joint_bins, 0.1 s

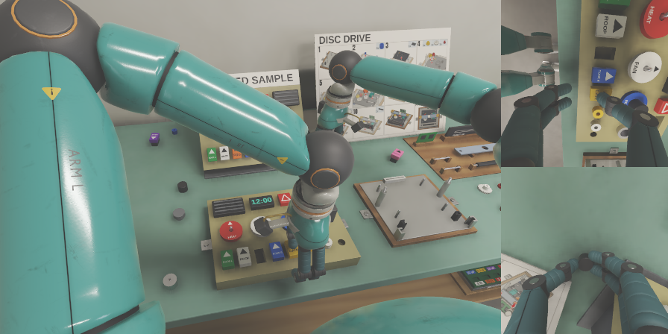R joints 117 53 -80 68 97 -88 -79, 640 -179 822, 0 1 -100, -50 87 1, 14, tips 0 -16 145, 12 14 147, -12 15 147. L joints 151 45 -100 130 -72 63 108, 326 9 855, 4 0 -100, 100 1 4, 36, tips 0 27 143, 12 -27 147, -12 -27 146. Torso joints 337. Base. Camera 69 153 1319, 73 -16 -67, -20 -98 1

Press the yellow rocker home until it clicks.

128 128 128 128 128 128 128 0 128 128 128 128 128 128 128 128 128 128 128 128 128 128 128 128 79 128 128 128 128 128 128 128 128 128 128 128 128 128
